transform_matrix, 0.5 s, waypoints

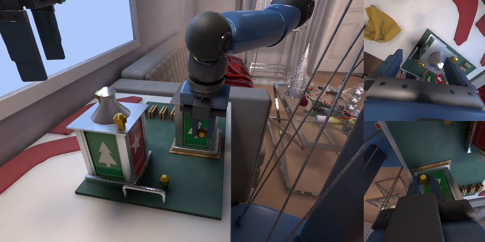R 367 -6 907, -4 -23 -97, 96 -29 3, 25. L 630 73 1097, 3 -2 -100, 18 -98 3, 94. Base. Camera 439 402 1179, -5 -86 -51, -100 6 0
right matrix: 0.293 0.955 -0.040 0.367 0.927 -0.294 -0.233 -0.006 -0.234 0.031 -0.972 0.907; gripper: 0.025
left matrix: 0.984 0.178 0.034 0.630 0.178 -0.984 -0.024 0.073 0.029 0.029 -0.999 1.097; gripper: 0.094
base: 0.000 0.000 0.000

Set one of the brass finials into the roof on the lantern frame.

right matrix: 0.298 0.950 0.090 0.424 0.931 -0.310 0.194 -0.047 0.212 0.026 -0.977 0.983; gripper: 0.015
left matrix: 0.983 0.178 0.034 0.630 0.179 -0.984 -0.023 0.073 0.029 0.029 -0.999 1.097
